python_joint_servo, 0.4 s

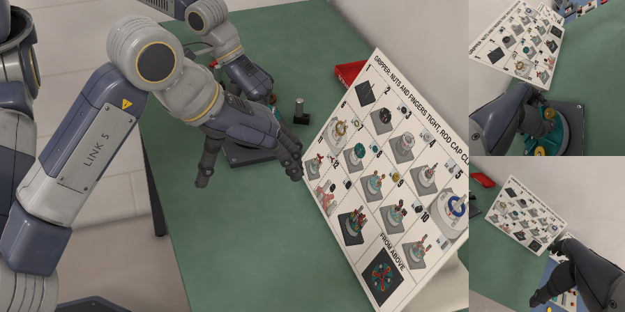R joints 90 71 -50 118 77 -99 15, 375 -380 327, 0 0 -100, 100 0 0, 96, tips 15 -12 123, 21 106 124, 4 106 125, -13 107 122, -28 104 102. L joints 38 66 -96 88 65 -46 1, 511 43 82, 0 0 -100, -61 79 0, 15, tips 15 -27 124, 15 -69 125, 7 -45 63, -10 -42 56, -22 -42 51. Torso joints 657. Base. Camera 199 -973 865, 20 74 -64, 96 -28 -2
right.servo_j([1.573, 1.236, -0.867, 2.060, 1.349, -1.720, 0.260])
right.gripper.move(0.096)
right.move_thumb(0.015, -0.012, 0.123)
right.move_index(0.021, 0.106, 0.124)
right.move_middle(0.004, 0.106, 0.125)
right.move_ring(-0.013, 0.107, 0.122)
right.move_little(-0.028, 0.104, 0.102)
left.servo_j([0.656, 1.146, -1.680, 1.534, 1.133, -0.804, 0.023])
left.gripper.move(0.015)
left.move_thumb(0.015, -0.027, 0.124)
left.move_index(0.015, -0.069, 0.125)
left.move_middle(0.007, -0.045, 0.063)
left.move_ring(-0.010, -0.042, 0.056)
left.move_little(-0.022, -0.042, 0.051)
torso.move(0.657)
base.move(0.000, 0.000, 0.000)

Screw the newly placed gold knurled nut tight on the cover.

left.servo_j([0.656, 1.112, -1.673, 1.584, 0.932, -0.857, 0.295])
left.gripper.move(0.017)
left.move_thumb(0.015, -0.025, 0.124)
left.move_middle(0.007, -0.044, 0.071)
left.move_ring(-0.010, -0.041, 0.062)
left.move_little(-0.021, -0.040, 0.056)
